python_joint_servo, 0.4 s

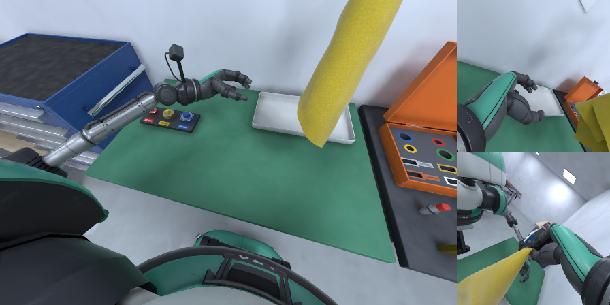R joints 99 19 -31 58 124 -111 -48, 472 -84 480, -18 43 -89, -39 80 46, 0, tips 15 47 123, 25 53 126, 5 38 120, -10 43 56, -22 42 51. L joints 32 58 -32 115 85 -23 56, 532 96 191, 7 -95 -29, -100 -7 -1, 51, tips 15 -14 124, 23 -80 126, 6 -79 125, -10 -40 66, -21 -39 60. Torso joints 228. Base. Head 16 49. Camera 135 22 466, 52 18 -83, 27 -96 -4
right.servo_j([1.732, 0.340, -0.539, 1.010, 2.163, -1.943, -0.832])
right.gripper.move(0.000)
right.move_thumb(0.015, 0.047, 0.123)
right.move_index(0.025, 0.053, 0.126)
right.move_middle(0.005, 0.038, 0.120)
right.move_ring(-0.010, 0.043, 0.056)
right.move_little(-0.022, 0.042, 0.051)
left.servo_j([0.553, 1.012, -0.558, 2.009, 1.481, -0.402, 0.971])
left.gripper.move(0.051)
left.move_thumb(0.015, -0.014, 0.124)
left.move_index(0.023, -0.080, 0.126)
left.move_middle(0.006, -0.079, 0.125)
left.move_ring(-0.010, -0.040, 0.066)
left.move_little(-0.021, -0.039, 0.060)
torso.move(0.228)
base.move(0.000, 0.000, 0.000)
head.move(0.278, 0.848)

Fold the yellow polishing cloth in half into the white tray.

right.servo_j([1.796, 0.335, -0.656, 0.949, 2.296, -2.009, -0.899])
right.move_thumb(0.017, 0.058, 0.118)
right.move_index(0.021, 0.041, 0.123)
right.move_middle(0.005, 0.040, 0.122)
right.move_ring(-0.010, 0.044, 0.056)
right.move_little(-0.021, 0.041, 0.052)
left.servo_j([0.553, 0.993, -0.537, 1.962, 1.707, -0.468, 0.726])
left.move_index(0.024, -0.079, 0.126)
left.move_little(-0.021, -0.040, 0.059)
head.move(0.276, 0.848)
